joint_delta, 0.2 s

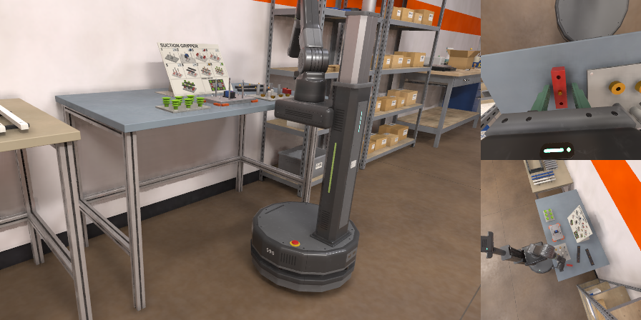R joints 39 39 111 0 30 -35, 307 -284 874, 0 0 -100, 7 100 0, 42. Torso joints 491. Base. Camera -880 1415 1153, 66 -68 -33, -70 -71 5

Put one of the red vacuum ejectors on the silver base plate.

R501499499501502498460 B500500500
